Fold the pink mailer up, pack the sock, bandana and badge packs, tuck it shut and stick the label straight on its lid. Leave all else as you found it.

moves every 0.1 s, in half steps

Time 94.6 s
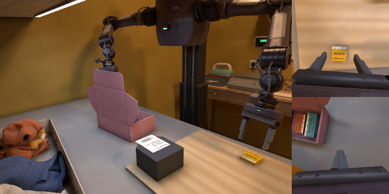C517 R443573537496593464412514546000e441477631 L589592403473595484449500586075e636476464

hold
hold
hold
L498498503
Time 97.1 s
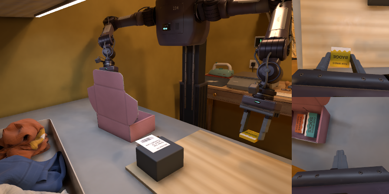C517 R444572537496593464412514546000e441477631 L586583404474595483445500584053e639473466

L416466548500494500500
L398486557501492498500
L395492557500490500500
L397494558500490500500
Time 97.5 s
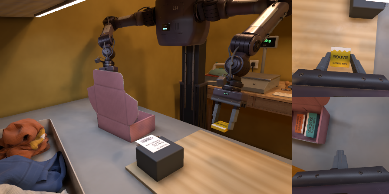C517 R443573537496593464412514546000e441477631 L564580416475595481440500580053e636475464

L400494561500490500500
L399492560500490500500e445524466
L399492560500492500500
L398492557500492500500
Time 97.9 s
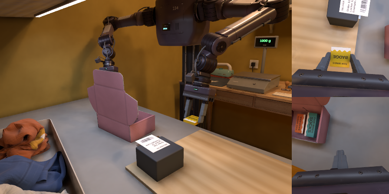C517 R444573537496593464412514546000e441477631 L541579429477595480434500575053e625480458

L399496560502490501500
L397492558500490500500
L401492559500492500500
L403494563499494502500
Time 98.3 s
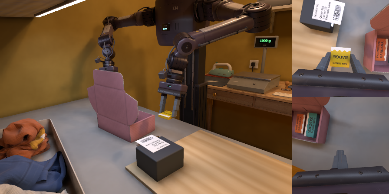C517 R443573537496593464412514546000e441477631 L518578442478595478429500570053e607488452

L408496570500494500500e397526492
L412496575e393522499
L415498581e396524509
L418498583e397524517
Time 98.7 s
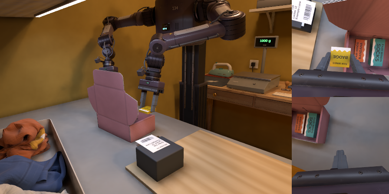C517 R443573537496593464412514546000e441477631 L497578459479595478428500569053e584493452

L419500582e398522526
L427516575e405522532
L442530563
L468520536
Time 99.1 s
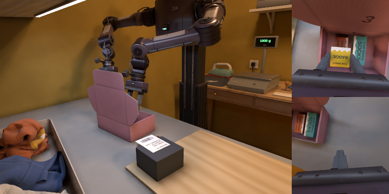C517 R443573537496593464412514546000e441477631 L482582474479595478428500569053e564499458

L493504509
hold
hold
hold
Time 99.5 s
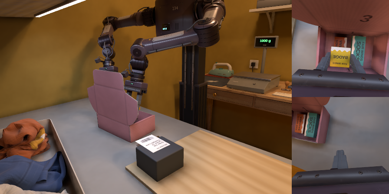C517 R443573537496593464412514546000e441477631 L482582474479595478428500569053e563499459

hold
hold
L504500501
hold
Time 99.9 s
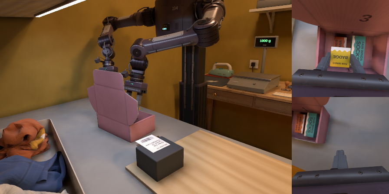C517 R443573537496593464412514546000e441477631 L482582474479595478428500569053e563499459

hold
hold
hold
R505460468502506504500 L503538500
R506422438503512505500 L503576500
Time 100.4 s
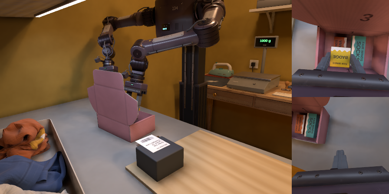C517 R443569535494593464413513548000e440477629 L482585474479595478428500569053e563501459

R509410425505516507500 L504592498
R510412426505516507500e478470408 L504586498499500502509e489526520
R509410428505514507500e482462404 L504558501
R508410429505514507500e492460398 L503526500
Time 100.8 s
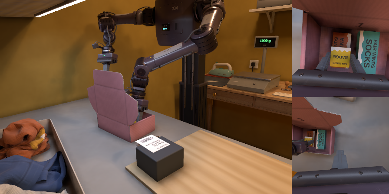C517 R445550518486594469418507558000e436470610 L482603474479595477428500569053e562506463

R509412431503516505500e501452403 L503508502
R511416429503516505500e513426400
R511430422505512507500e525420395
R513446410503510505500e536430393
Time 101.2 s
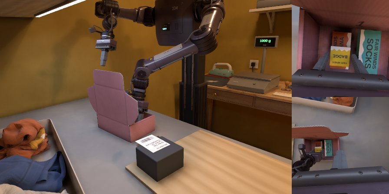C517 R446532502478594474425502566000e439455588 L482604474479595477428500569062e562507463

R514472406e540460399
R513492403502502501500e542490403 L504492498
R516506403e546510401 L514454488
R517512411499500502500e546514414 L527414476
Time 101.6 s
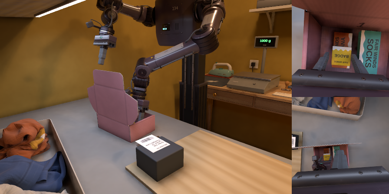C517 R449529480477594476427500569000e448451567 L483600473479595478428500569062e564505461

R511520448 L537400466502502501500
R506528487 L544404464504506501460
R502520507 L552420454510516503460
R503510512 L559438445516528505460
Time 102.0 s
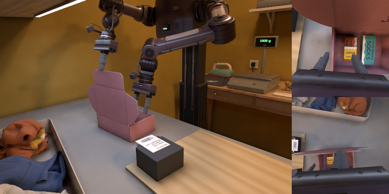C517 R451534472476594475427500569000e452453560 L493580464475595483432496573062e579495453

R509506515 L567450436519534508500
R515508520 L568454434521536509460
R520512526 L570454435521538509466e581460498
R525514530 L563458440519536508500e558462501
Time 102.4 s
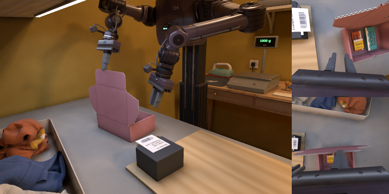C517 R454534476475594475427500569000e450453562 L508570449468594506456480587020e603486451

R528522535 L537474466512522504500
R531530538 L510490490
R532544541
R530556537e493524502
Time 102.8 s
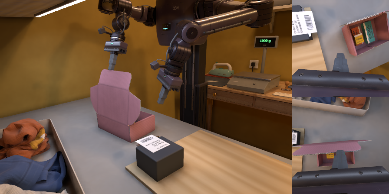C517 R461537483475593474428500569000e448455565 L513566444466593514465474590000e606483451

R520566529e496524499 L499502502
R511562519
R506560512
R502562507
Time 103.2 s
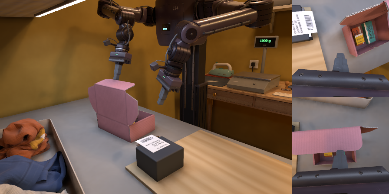C517 R464550486476594475427500569000e447460565 L513567444467593514465474590000e607483451

R494558501
R489554494
R483548486
R479542481e511520480
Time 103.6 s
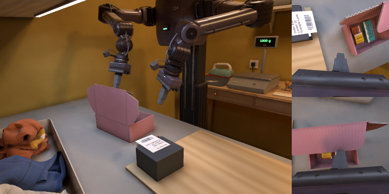C517 R462562484476594475427500569000e448467562 L513566444467593514465474590000e607483451

R486524489
hold
hold
hold
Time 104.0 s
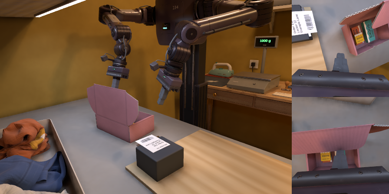C517 R460565482476594475427500569000e449468561 L513567444467593514465474590000e607483451

hold
hold
hold
L498500503
hold
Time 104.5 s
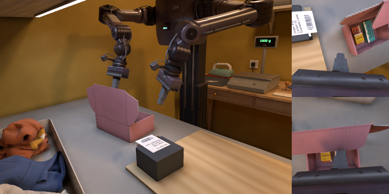C517 R460565483476594475427500569000e449468561 L513567444467593514465474590000e606483451

hold
hold
R510476539497490490500 L489494494502500501500
R514454575494478482500 L478492483503500502500
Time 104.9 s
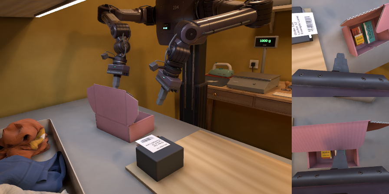C517 R462562488482595473424504564000e446467565 L511566442466593515465473590000e605483451

R480462586493476479500 L471490482504498501500
R445484582495480481500e461494622 L471490485
R427496572494482482500e475498611 L472490480502500501500
R422500566495484483500e487502597 L475492477503500502500
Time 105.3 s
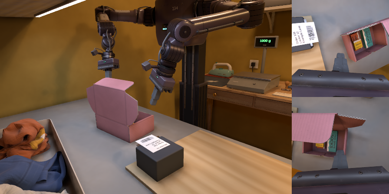C517 R449558505500594467416518552000e437465593 L505565438465592517465471589000e599484450

R420500564497484485500e493504586 L476492476503498502500
R421504557496484486500e499504558 L475492477503498502500
R424508508494482488500 L475492480
R427512457496480489500 L475494480503500500500
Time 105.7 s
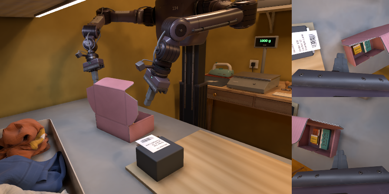C517 R431560510514592465413529539000e436465605 L499563433464591519464468588000e592484449

R431512429497478490500 L475492477504498501500
R435514430497480490500 L477496477
R461506459497488495500 L487494487502500501500
R489498488
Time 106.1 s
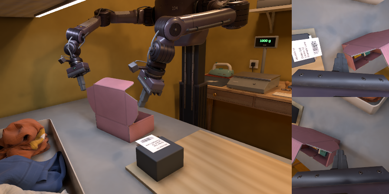C517 R420563498525591466410535527000e438469586 L494563428464591521464466587000e585483449

hold
hold
hold
hold
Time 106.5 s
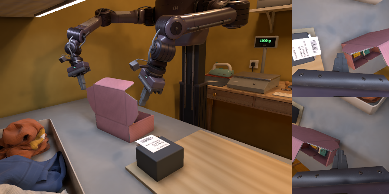C517 R420562499524591465410534528000e438469586 L495562429464591520464466587000e585483449

L500502497
R500500497 L501502498
hold
hold
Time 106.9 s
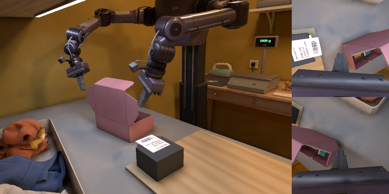C517 R420562498524591465410534528000e438469585 L495563428464591521464466587000e585483449

R502498504
hold
L500500503
R507500495 L493500509
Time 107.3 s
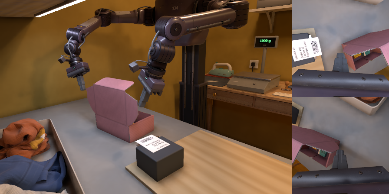C517 R420562498524591465410534528000e438469585 L494563428464591521464466587000e585483449

R514500483500498500500 L481500518
R517498482 L479498519500498500500
R512500492 L490500512
R512502504 L503500512
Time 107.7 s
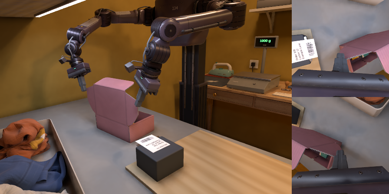C517 R422563494524591466410534527000e439470582 L491563431464591520463466586000e582484449

R516500512 L512500517
R524502522e496498515 L518500525
R532504528e495494522 L527502534
R542504528 L525504546
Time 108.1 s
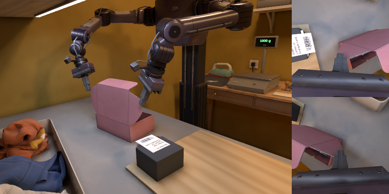C517 R427563499524591466410534527000e437469588 L496564437464591520463466586000e588485449

R551504526 L522504556
R562502512 L506502566
R571498495 L489496571
R566496478 L472496567e482504501
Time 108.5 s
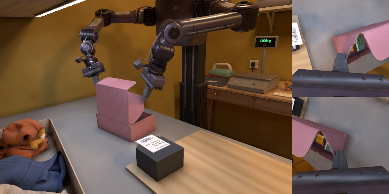C517 R440564501524591466410534527000e436469593 L496564450464591520463466586000e594487450

R559496465 L457496557e462504500
R542496467 L463496540
R520498485 L482498519
R482496513490486503500 L515496484497514510500
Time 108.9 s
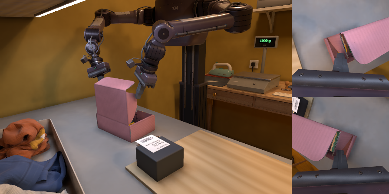C517 R447563495524591465409534525000e437470589 L490563457463591521465466587000e588487450

R442492543477464507540e494490546 L548492446490536522540
R428492545467450509540 L551494433485550532540
R438498523463446511540 L529500441485556534540
R448508502464444513540 L507508449485558534540
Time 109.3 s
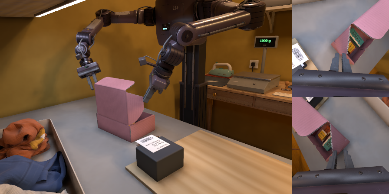C517 R432562502533583454406528482025e436469598 L498563443452583528508472596015e600485450

R453512488464442513536 L492510453485558534540
R460512483464442513500 L488510457484556536532
R463512486464444513500 L490512461484556536500
R481508479467450509500 L481508479485552532500
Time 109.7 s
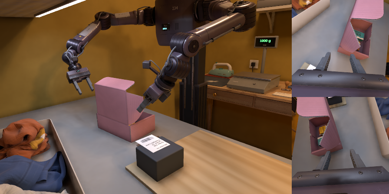C517 R423566498547573451422509438053e437473589 L495566433446573542553491584054e592486449

R507506465473458509500 L462504503487542526500
R517502470482474506500 L466502514492526517500
R510500488493490502500 L485500509497510507500
hold
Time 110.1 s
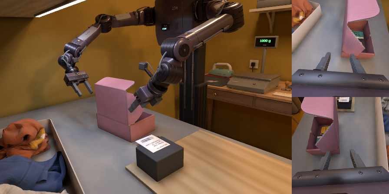C517 R425567493554569452434499425053e440478580 L489567434446569548567501574054e581486450

hold
hold
hold
L502498504
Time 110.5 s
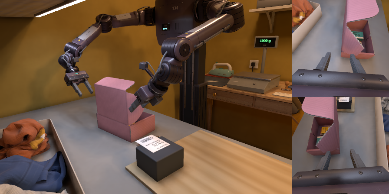C517 R425566493553569452434499425053e440478580 L490567434446569548567501574054e581486450

R502498504 L502496507
R503496505
L503498505
hold
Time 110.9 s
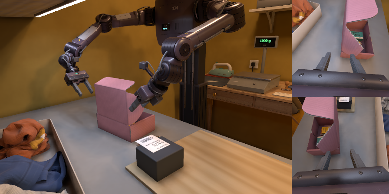C517 R425566493553569452433499425053e440478581 L490566435446569548567501575054e582486450

hold
R519498492499500502500 L491498518499500502500
R538498484498500503500 L480498535496500502497e500500500
R541498487 L482498539
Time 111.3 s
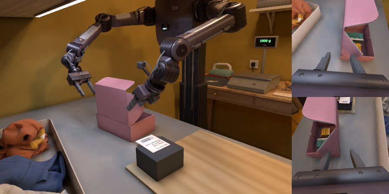C517 R430566490552570451433497425053e439477582 L487567439445570546567503574054e583486450

R539498490499500502494 L486496537
R538498487 L483498537
R537498483500500500488 L478498537502500501491
R533500478 L474500533
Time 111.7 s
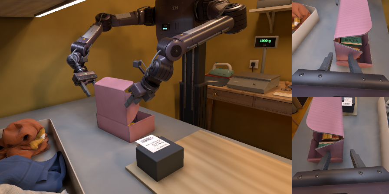C517 R437566487552570451434497425051e439476582 L483566447445569547567503574042e584488450

R530500478498500499477 L475500528500500500489
R526498477 L476498524
R520496478500500500487 L478496518500500500487
R513496480 L478496511
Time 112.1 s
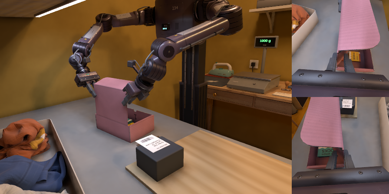C517 R441566483552570451433497425019e440477579 L478567450446570547567502574019e581489451

R508496483498500499481 L481496505499500502481
R504498488 L488498503
R505498494 L493498502
hold
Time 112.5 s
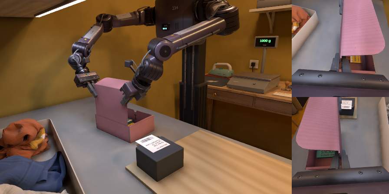C517 R441566480553570451434497425005e441478577 L475566450446570547567503574005e578489451

L495498506502498501500
hold
hold
R515502507488502508500e491496518 L503502515490498510500
R523504516477502520500 L511504524479498519500
